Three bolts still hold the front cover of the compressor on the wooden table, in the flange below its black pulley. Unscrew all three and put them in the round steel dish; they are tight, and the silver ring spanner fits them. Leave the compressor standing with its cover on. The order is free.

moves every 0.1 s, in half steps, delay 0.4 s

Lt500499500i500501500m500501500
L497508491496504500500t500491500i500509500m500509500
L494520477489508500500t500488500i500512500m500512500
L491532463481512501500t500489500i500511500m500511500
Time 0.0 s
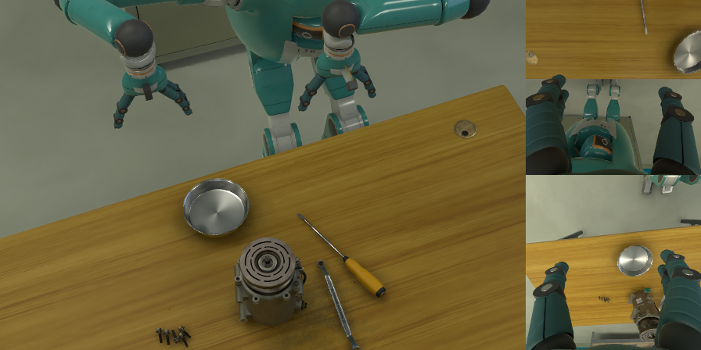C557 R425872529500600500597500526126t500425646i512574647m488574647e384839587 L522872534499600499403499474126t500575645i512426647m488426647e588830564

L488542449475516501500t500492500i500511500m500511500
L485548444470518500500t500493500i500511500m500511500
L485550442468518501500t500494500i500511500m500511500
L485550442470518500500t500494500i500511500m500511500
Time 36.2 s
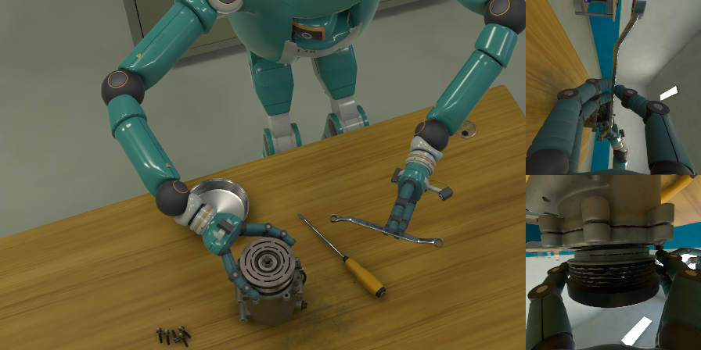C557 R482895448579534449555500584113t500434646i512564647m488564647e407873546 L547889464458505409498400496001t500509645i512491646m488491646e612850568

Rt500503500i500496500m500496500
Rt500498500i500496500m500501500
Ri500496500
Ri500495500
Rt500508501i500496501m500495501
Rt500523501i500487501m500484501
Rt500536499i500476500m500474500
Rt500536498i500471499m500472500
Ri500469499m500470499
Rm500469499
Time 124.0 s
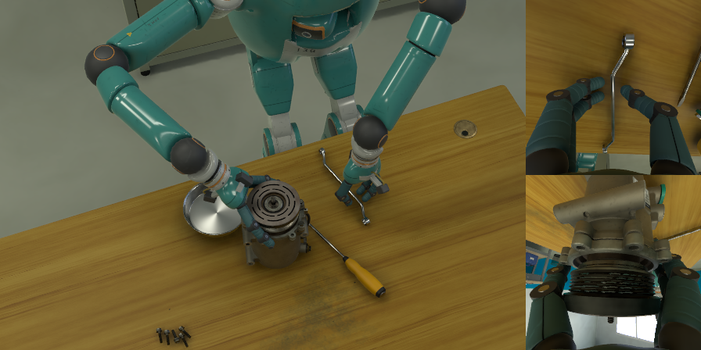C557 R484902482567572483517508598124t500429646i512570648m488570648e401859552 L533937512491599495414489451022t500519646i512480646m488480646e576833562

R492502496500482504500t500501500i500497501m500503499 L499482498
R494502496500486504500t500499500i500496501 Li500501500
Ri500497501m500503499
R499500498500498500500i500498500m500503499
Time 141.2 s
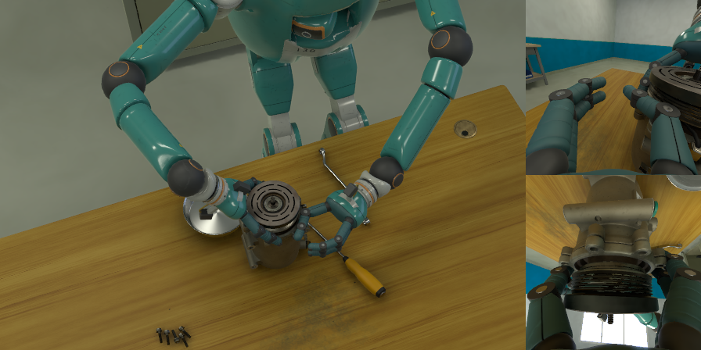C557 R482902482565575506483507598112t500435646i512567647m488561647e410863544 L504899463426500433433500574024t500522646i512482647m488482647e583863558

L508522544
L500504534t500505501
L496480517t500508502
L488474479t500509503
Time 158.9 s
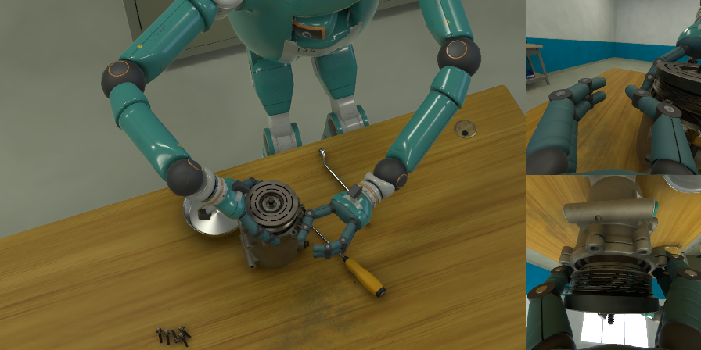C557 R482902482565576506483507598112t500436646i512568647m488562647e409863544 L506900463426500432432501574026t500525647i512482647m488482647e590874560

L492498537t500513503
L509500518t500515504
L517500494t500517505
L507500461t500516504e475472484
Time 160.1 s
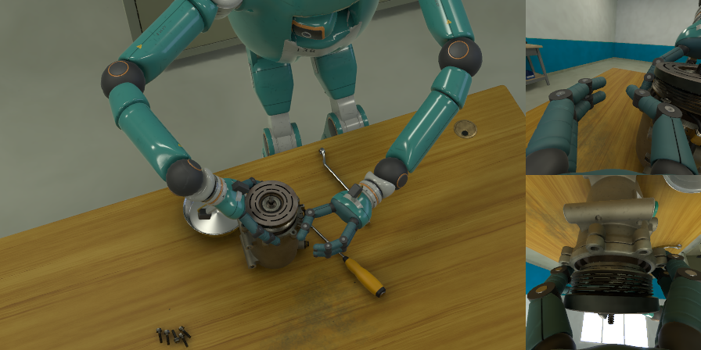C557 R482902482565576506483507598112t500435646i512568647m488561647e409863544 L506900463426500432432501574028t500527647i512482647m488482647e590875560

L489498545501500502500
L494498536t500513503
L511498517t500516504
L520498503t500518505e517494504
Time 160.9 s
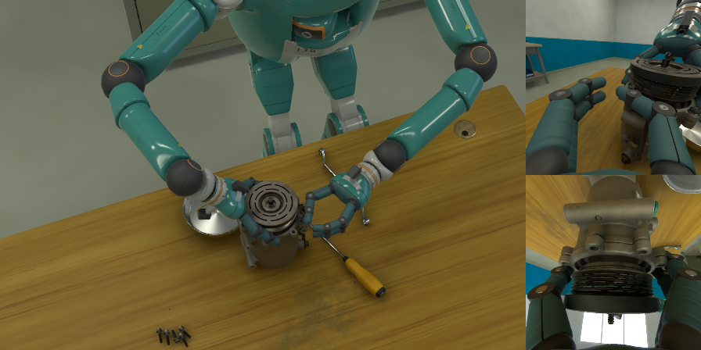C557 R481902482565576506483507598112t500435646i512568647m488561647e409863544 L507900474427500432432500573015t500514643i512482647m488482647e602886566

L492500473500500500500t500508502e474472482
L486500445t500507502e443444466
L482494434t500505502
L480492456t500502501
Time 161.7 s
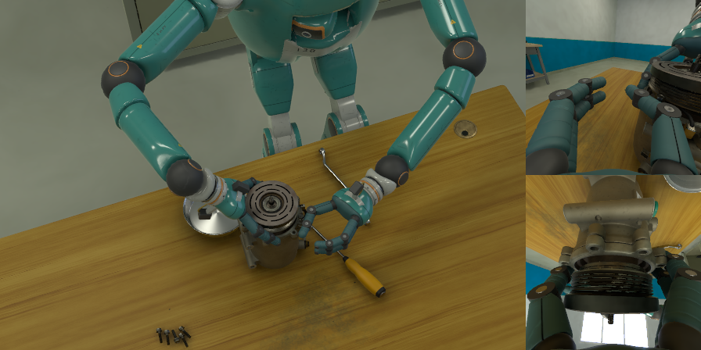C557 R482902482565576506483507598112t500435646i512568647m488561647e409863544 L507900464426500432432500574028t500527648i512482647m488482647e593876561

L484498544
L487498545498500501500
L490496542t500513503
L502496527t500515504
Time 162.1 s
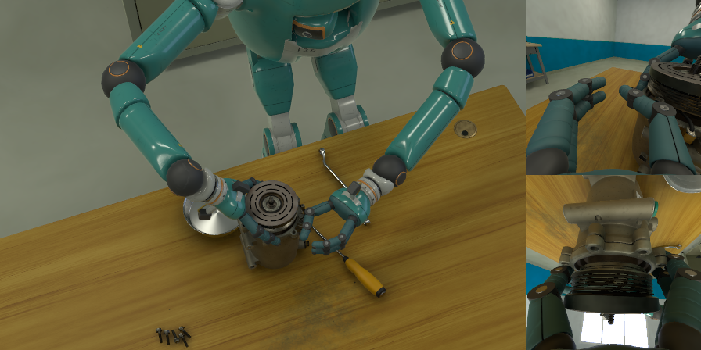C557 R482902482565576506483507598112t500435646i512568647m488561647e409863544 L506900466426500432432500574017t500515645i512482647m488482647e592876561

L515498507t500518505e517502506
L512500476t500518505e493464486
L499500445t500516504
L487494430t500511502
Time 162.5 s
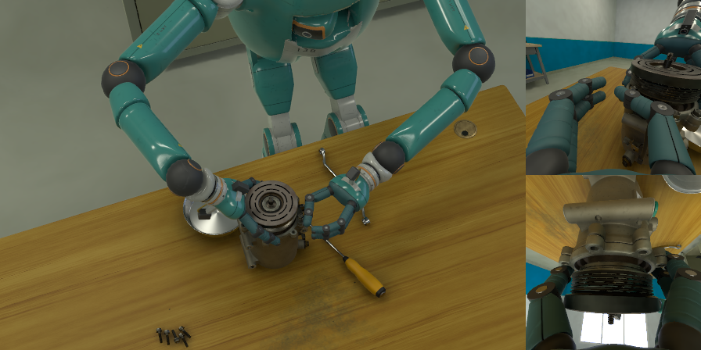C557 R481902482565576506483507598112t500435646i512568647m488561647e409863544 L506899474427500432432500573011t500510642i512482647m488482647e600886565

L480492452t500506501
L473492484t500502500
L474496512t500500499
L477496525t500500499
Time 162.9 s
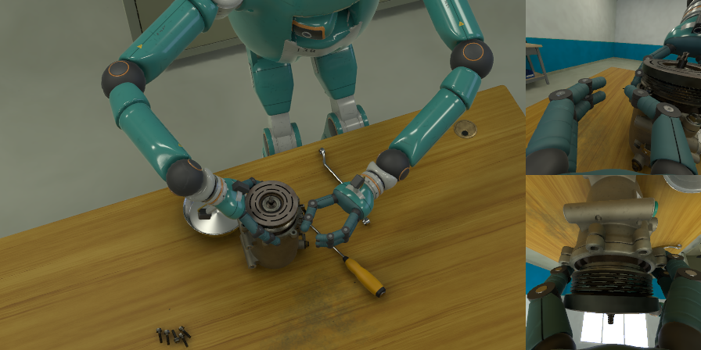C557 R482902482565576506483507598112t500435646i512568647m488561648e409864544 L508900467426500433433501574027t500526647i512482647m488482647e598880563

L482496537t500503500e526534514
L484496544t500505501e533546520
L485494546t500508502e532558524
L488494543t500511503e528556524
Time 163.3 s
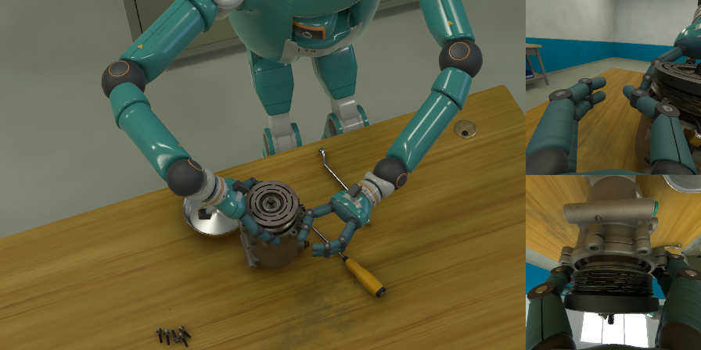C557 R482902482565576506483507598112t500435646i512568647m488561647e409863544 L506900464426500433433501574022t500521646i512482647m488482647e590875560

L502494527t500515504e521532518
L515494507t500517505e517498506
L512494476t500518505e493462488
L498494448t500515504e457438469
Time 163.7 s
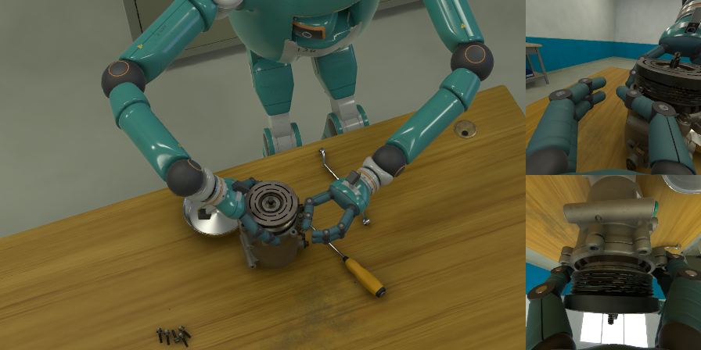C557 R481902482565576506483507598112t500435646i512568647m488561647e409863544 L506900472427500432432501573013t500512643i512482647m488482647e598882564

L488494432e427436463
L479492450t500506502
L474492482t500502501
L476496509t500499500
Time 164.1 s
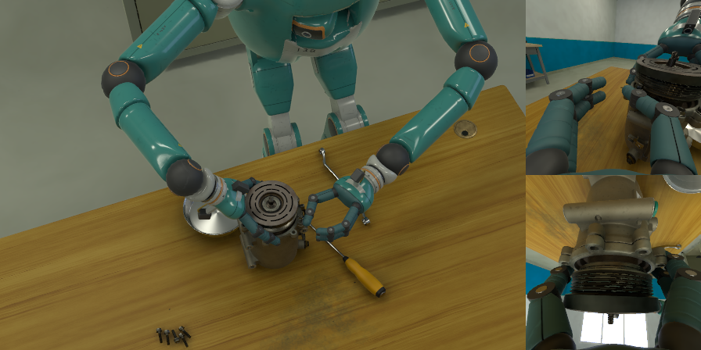C557 R482902482565576506483507598112t500435646i512568647m488561648e409864544 L508900471427500432432500573024t500523646i512482647m488482647e601883565

L479496525t500500499
L482496537t500502499
L484496544t500505500
L485496546
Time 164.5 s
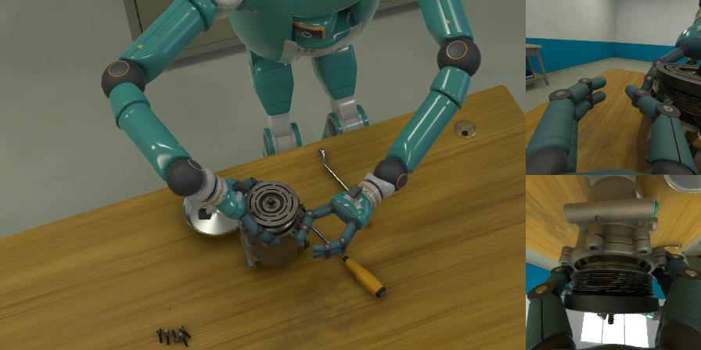C557 R482902482565576506484507598112t500435646i512568647m488561647e409863544 L506899463426500433433501574026t500525648i512482647m488482647e589874560

L488496543t500511503
L507496525t500510502
L521500509t500511503e523502511
L520502480t500511503
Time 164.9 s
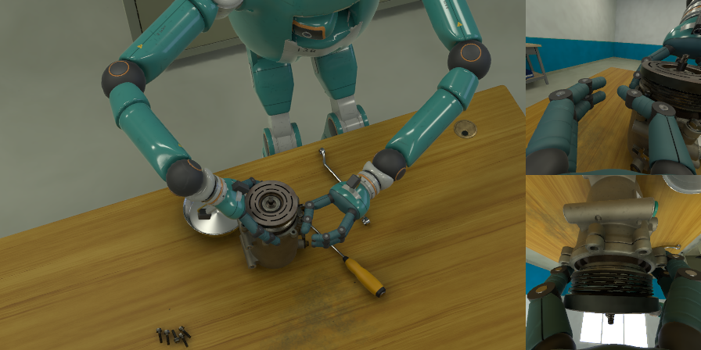C557 R481902482565576506483507598112t500435646i512568647m488561647e409863544 L506899470426500432432500574015t500514644i512482647m488482647e596879562

L507502450
L495496434t500498500
L486496445t500494499
L480496475
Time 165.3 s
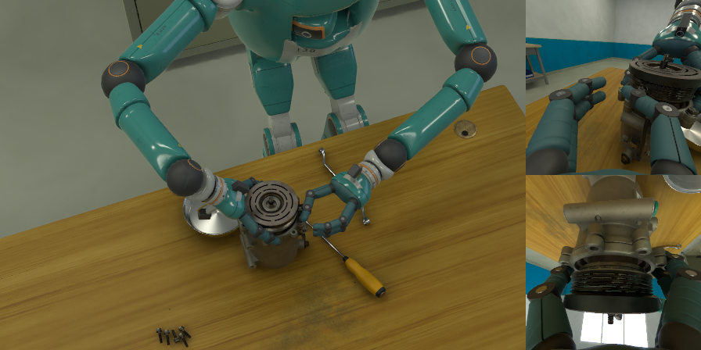C557 R482902482565576506483507598112t500435646i512568647m488561648e409863544 L508899474427500432432500573024t500522646i512482647m488482647e602887566

L482502504t500496499
L492502520
L502500527
L507500536e539532518
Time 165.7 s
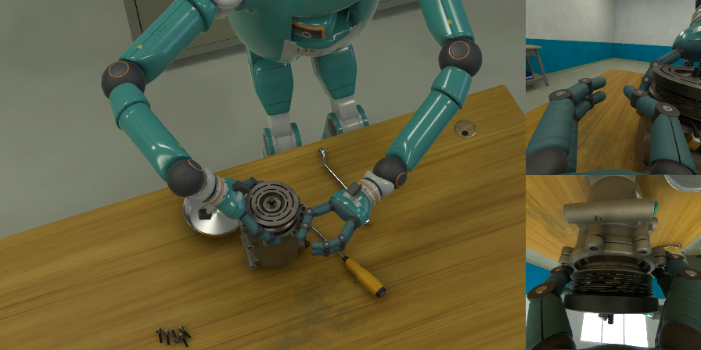C557 R482902482565575506483507598112t500435646i512568647m488561648e410863544 L505899463426500433433501574023t500522646i512482647m488482647e591875560

L506500540e539534520
L506500540e536522516
L514502531500502500500e533508513
L526498512e528502511
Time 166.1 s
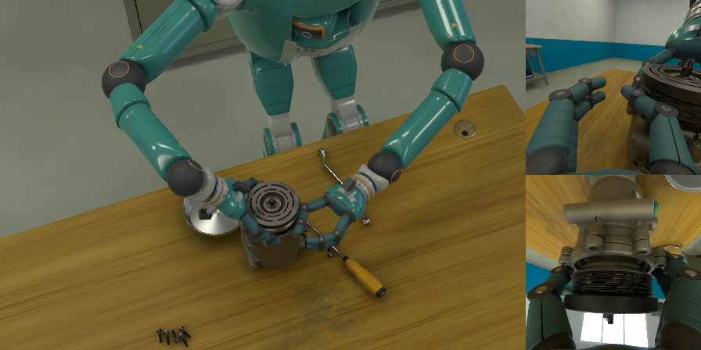C557 R482902482565575506483507598112t500435646i512568647m488561648e410864544 L503899467427500432432500573021t500519646i512482647m488482647e592879561

L529500498500500500500e518502508
hold
hold
L500500500
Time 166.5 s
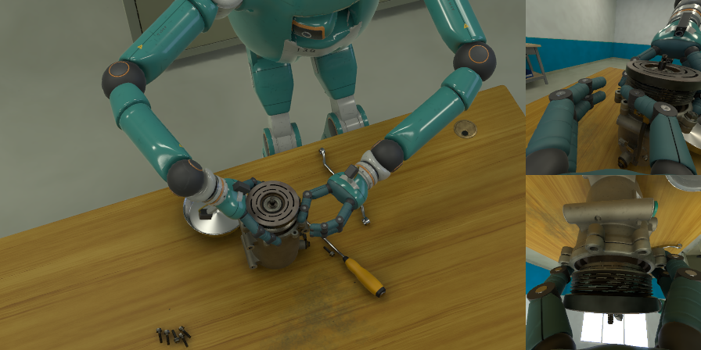C557 R482902482565575506483507598112t500435646i512568647m488561648e410864544 L506899474426500432432500574020t500519646i512482647m488482647e600884565

hold
Le501492497
Le502470493
Le498454488
Le495448487
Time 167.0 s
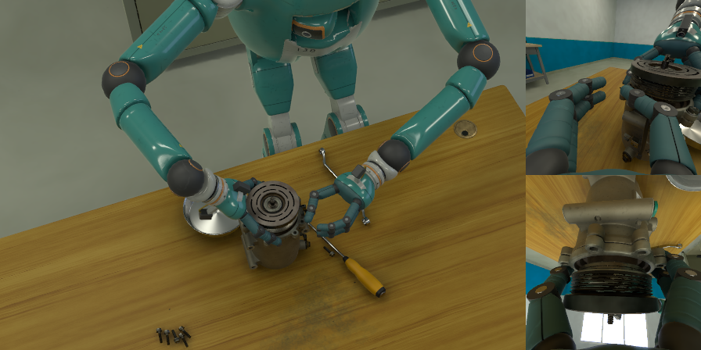C557 R482902482565575506483507598112t500435646i512568647m488561648e410863544 L509899474426500432432500574020t500519646i512482647m488482647e603884566

L502502499e491448486
Le487448488
Le483448489
Le479450491
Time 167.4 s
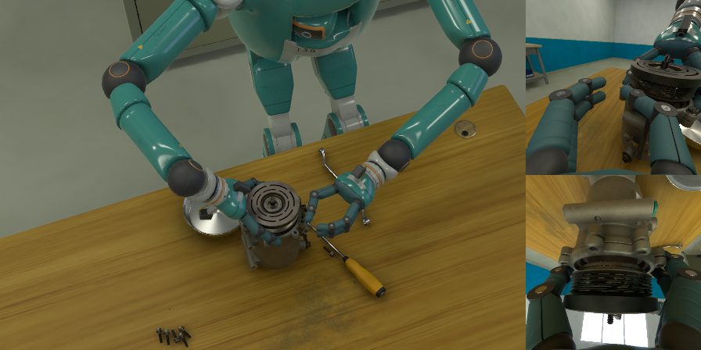C557 R482902482565575506483507598112t500435646i512567647m488561648e410864544 L509898474426500432432500574020t500519646i512482647m488482647e603879565

L502500499e475450490
Le471454490
L500502500500498500500e469456492
L502500499e475466495
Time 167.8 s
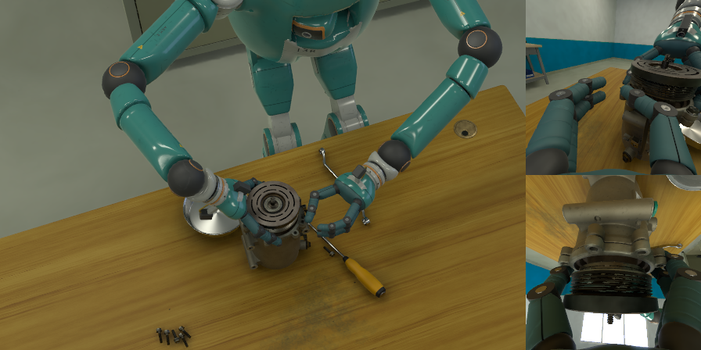C557 R482902482565575506483507598112t500435646i512567647m488561648e410864544 L509899474426500433433500574020t500519646i512482647m488482647e600867562

hold
hold
hold
hold
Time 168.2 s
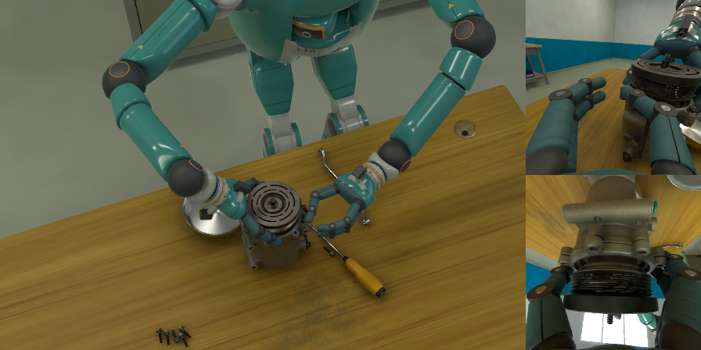C557 R482902482565575506483507598112t500435646i512567647m488561648e410864544 L509899474426499432432500574020t500519646i512482647m488482647e594857560

L501500508500492500500
L504500516500482500500
R501500502500504500500 L506498523500474500500
R501500502500510500500 L506500528500468500500
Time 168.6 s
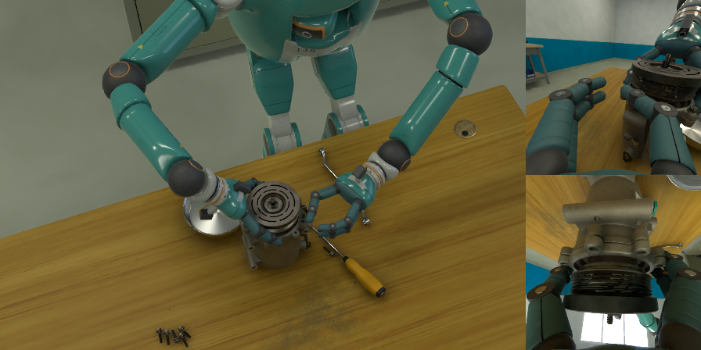C557 R482902482565575506483506598112t500434646i512567647m488560648e410864544 L509899474427499432432500573020t500519646i512482647m488482647e592855560

R501500502500512500500 L507502531502464499500
R501500502500514500500 L509502531501464497500
R501500502500514500500 L510502528501464497500
R501500502500514500500 L508502527500462500500
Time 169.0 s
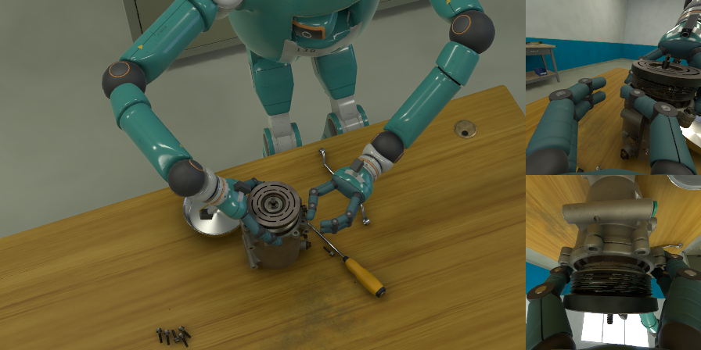C557 R482902482566575506484506599112t500434646i512567647m488560648e409863544 L510898477435499424424500565020t500519646i512482647m488482647e593853560

R500500500500514500500 L503504526500464500500
R500500500500512500500 L499504526500464500500
R500500500500508500500 L494502524500464500500
L489506523500464500500
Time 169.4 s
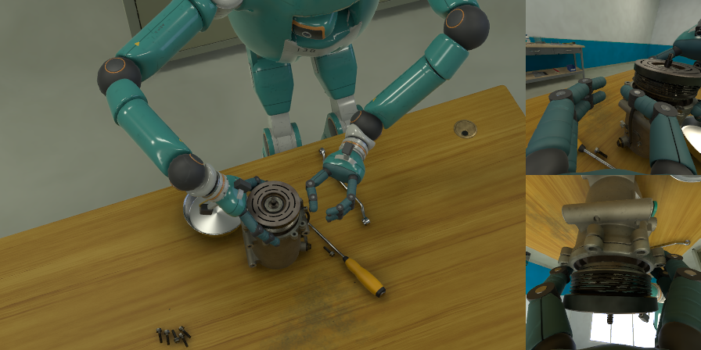C557 R483902482566575500492506600112t500434646i512567647m488560648e407862546 L513898483458500409409500542020t500519646i512482647m488482647e589849559

L487506522500464500500
L486506520500464500500
L488504515500472500500
L491504510500480500500
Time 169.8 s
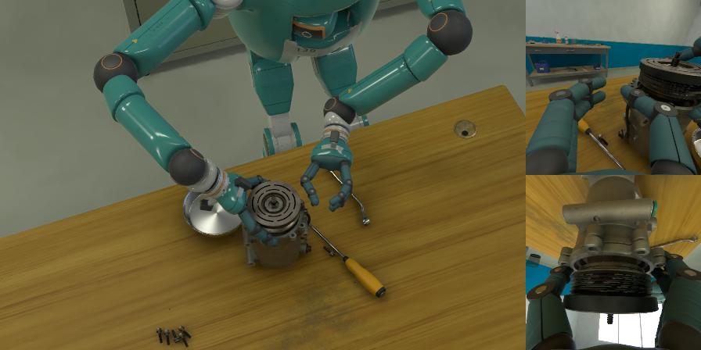C557 R483902482565575496499506600112t500434646i512567647m488560648e405862548 L513899488484500401401500516020t500519646i512482647m488482647e580852558

L496502506
hold
hold
hold
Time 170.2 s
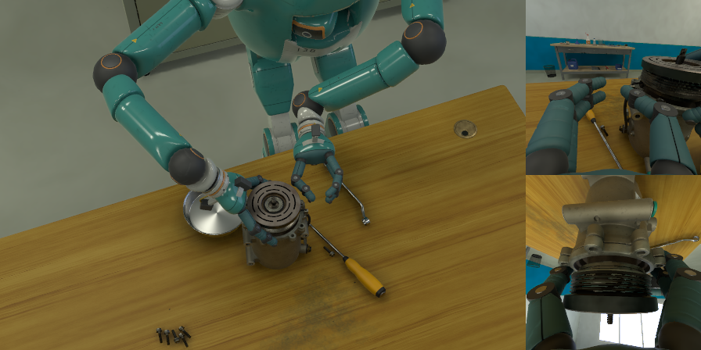C557 R483902482566575495500506600112t500434646i512567647m488560648e405862548 L511900493509501400400500491020t500519646i512482647m488482647e567857557

L495490493498498501500
L493480486
L487482483
L486490484
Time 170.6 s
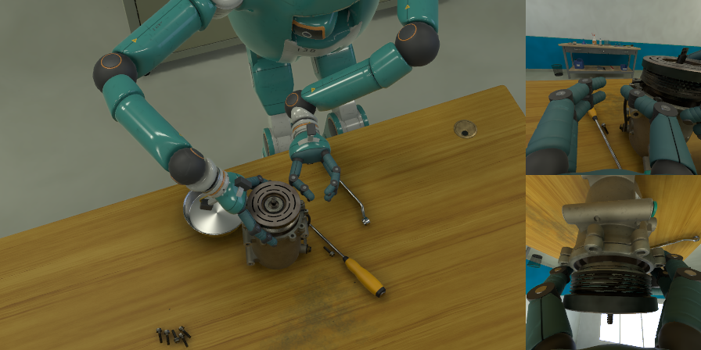C557 R483902482565575495500506600112t500434646i512567647m488560648e405861548 L511901494513501401401500487020t500519646i512482647m488482647e565858557

L488496492
hold
hold
hold
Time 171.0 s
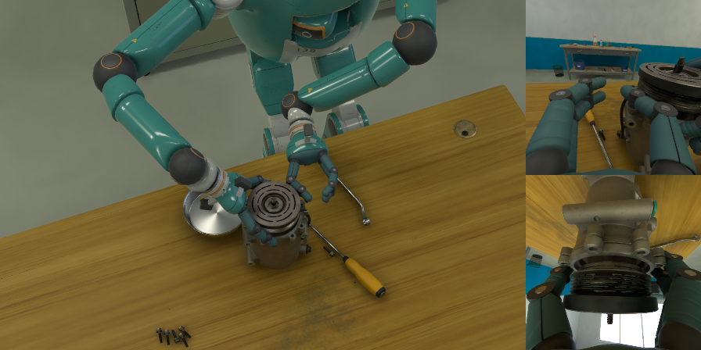C557 R483902482565575495500506600112t500434646i512567647m488560648e405861548 L509897491514500401401500486020t500519646i512482647m488482647e563857558

L500502500
L500506500
L500510500
L500510500
L500510500
L500500500
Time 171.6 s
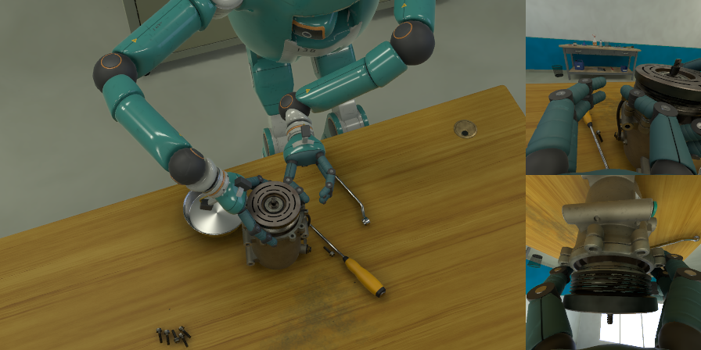C557 R483902482565575495500506600112t500434646i512567647m488560648e405861548 L508897490514500401401500486020t500519646i512482647m488482647e562858558

hold
hold
Lt500501500
hold
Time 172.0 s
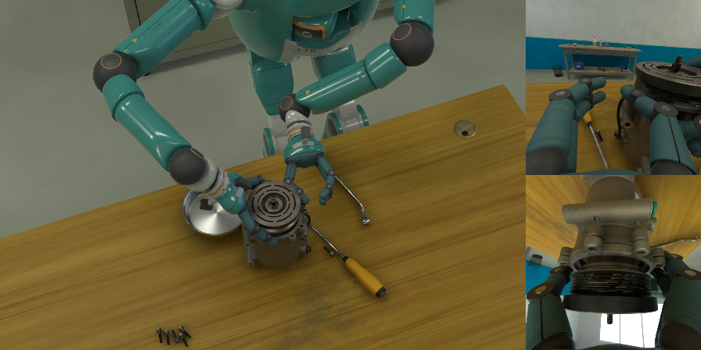C557 R483902482565575495500506600112t500434646i512567647m488560648e405861548 L508898490514500401401499486020t500519646i512482647m488482647e562859558

hold
L508496493499500498500
L514496486
L511508490
L501520497
L493520509
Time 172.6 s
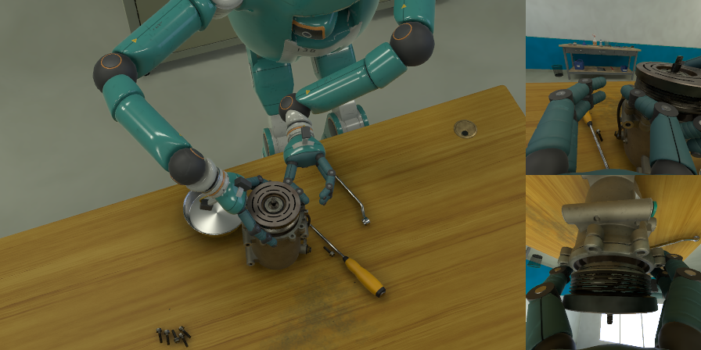C557 R483902482565575495500506600112t500434646i512566647m488560648e405861548 L508898490514500401401499486021t500519646i512482647m488482647e562858558

Rt500526502i500484503m500475501 L485520516
L474520527
Rt500528502i500485503 L466522534502502495500
L463520533
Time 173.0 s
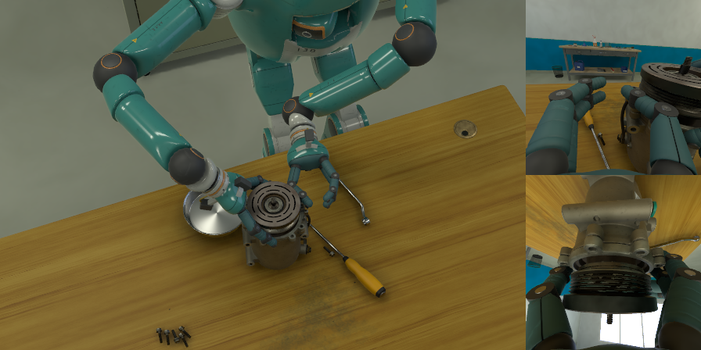C557 R483902482565576495500506600112t500434646i512566647m488560648e405861548 L510898488514499401401499486021t500519646i512482647m488482647e563859558

L467506525t500508502
L477490517t500509503
L493478503t500511503
L524478468t500511503
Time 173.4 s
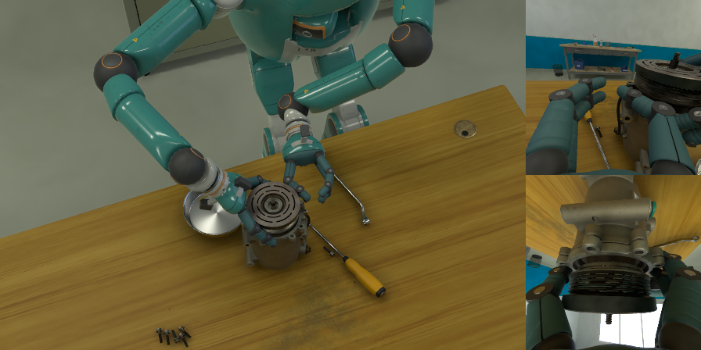C557 R482902482565576495500506600112t500433645i512565647m488559648e405862548 L507900493514500401401499486015t500513644i512482647m488482647e561860558

L550490439t500510503
L542508452t500502501
L512522487t500497499
L491520510t500495499
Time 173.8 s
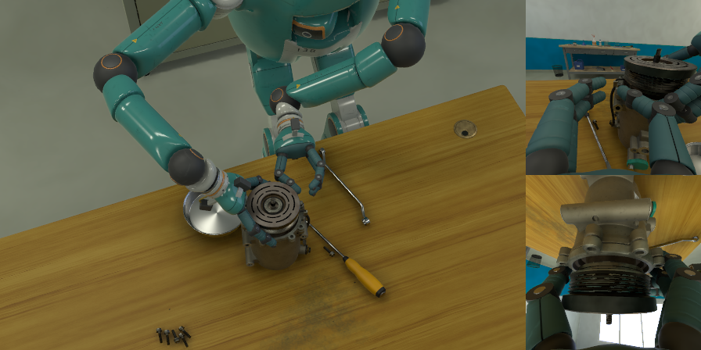C557 R482902482565576496500506600112t500433645i512565647m488559648e405862548 L503899497514500401401500486017t500515645i512482647m488482647e558859558

L484520519t500495499
L476520528t500497499
L468520535
L465518532t500503500
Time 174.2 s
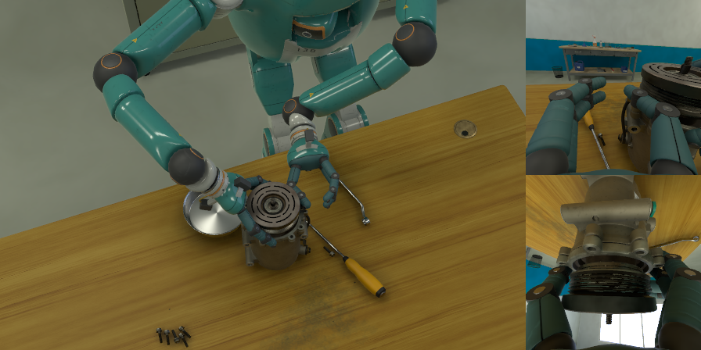C557 R482902482565576495500506600112t500433645i512565647m488559648e405861548 L510898488514499401401500486024t500523647i512482647m488482647e563859558

L467504527t500506501
L477490519t500509502
L493476503t500510503
L524478468t500510503
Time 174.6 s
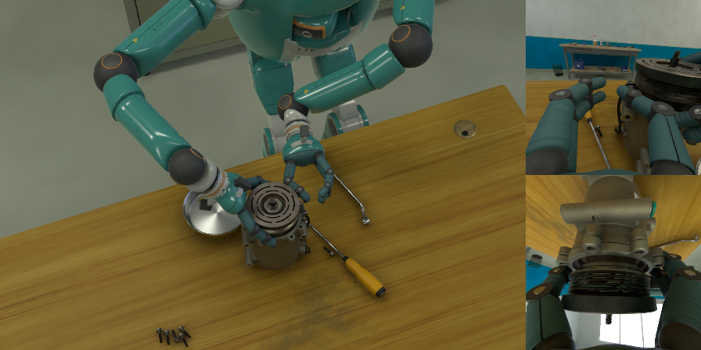C557 R482902482565576495500506600112t500433645i512565647m488559648e405862548 L506901493514500401401499486014t500513644i512482647m488482647e561860558

L551490441t500509503
L543508454t500502501
Rt500530503i500487503m500477502 L513522489t500498500
L491520510t500496499
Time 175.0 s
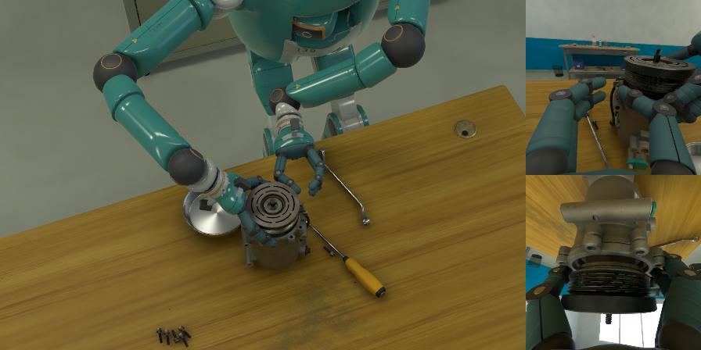C557 R482902482565576495500506600112t500433645i512565647m488559648e405862548 L503899496514500401401501486016t500515644i512482647m488482647e558859558

Rt500529503 L484520519t500496499
L474520529t500498499
L466520534
L463516533
